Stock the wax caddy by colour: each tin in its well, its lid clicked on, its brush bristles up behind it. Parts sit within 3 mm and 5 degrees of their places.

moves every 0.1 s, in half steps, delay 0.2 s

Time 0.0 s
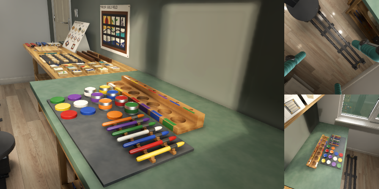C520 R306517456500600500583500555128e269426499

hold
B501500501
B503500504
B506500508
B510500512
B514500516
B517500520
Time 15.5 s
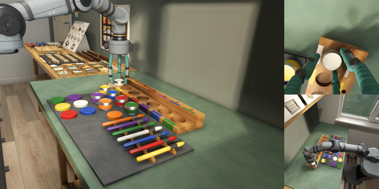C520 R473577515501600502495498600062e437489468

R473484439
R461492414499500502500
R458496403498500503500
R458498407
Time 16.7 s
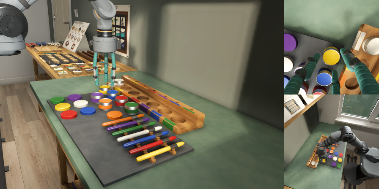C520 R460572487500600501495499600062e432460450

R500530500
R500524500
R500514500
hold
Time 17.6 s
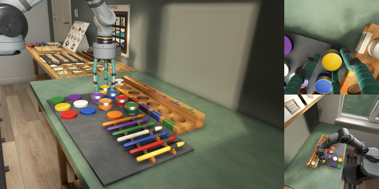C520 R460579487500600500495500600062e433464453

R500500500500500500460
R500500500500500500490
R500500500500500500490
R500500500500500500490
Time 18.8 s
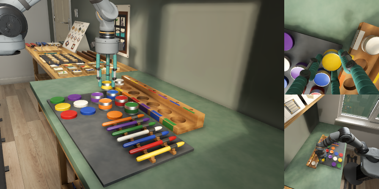C520 R463573488500600500495500600050e434463452

R570500542
R553500532
R533500519
R516498509
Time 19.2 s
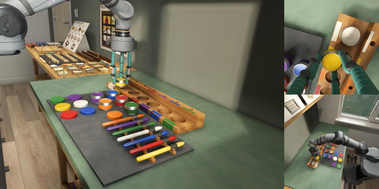C520 R479572497499600499495501600050e442476457

hold
hold
hold
R499510502
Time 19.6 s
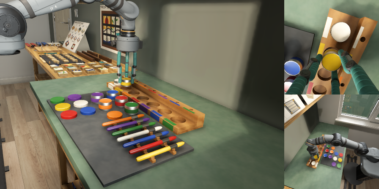C520 R483572499500600500495500600050e444481458

R499520502502500501500
R500524500
R501522498
R500520500501500498500
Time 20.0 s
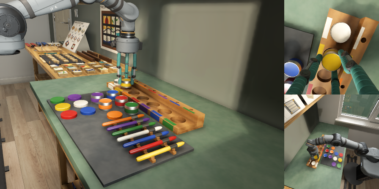C520 R483574499500600500495499600050e444482459

R499516502
R500508500
hold
hold
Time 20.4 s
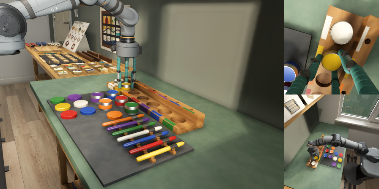C520 R483578499500600501495499600050e445483459

R500502500500500500512
hold
hold
hold
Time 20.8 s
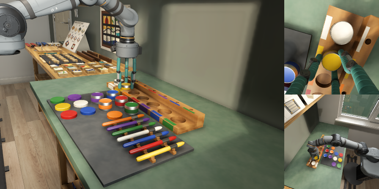C520 R483578499500600501495499600053e445483459

hold
hold
R502492501
R500476500
R497464489
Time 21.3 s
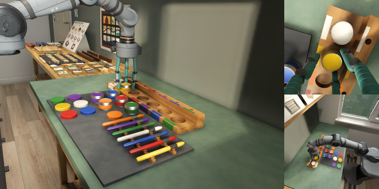C520 R483579499500600501495499600062e445483459

R491458467
R483466440
R476484413
R471500396
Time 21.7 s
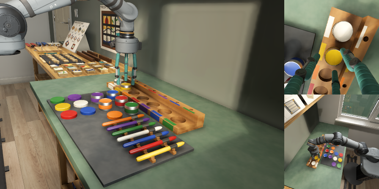C520 R482572496501600501495499600062e443477456

R470504391
R469506393
R469506393
R469506393
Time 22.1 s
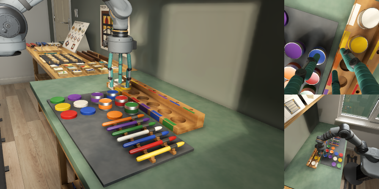C520 R476570476501600502495498600062e441461442

R470506398
R475504417
R482504442
R488504468
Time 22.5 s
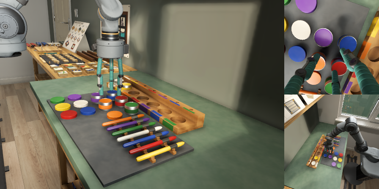C520 R470571456501600502495498600062e438453429

R495502488
hold
hold
R502500501499500502500
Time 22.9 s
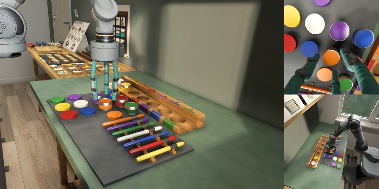C520 R466572445501600502495498600062e438450424

hold
R499504497
R497512496
R499520497
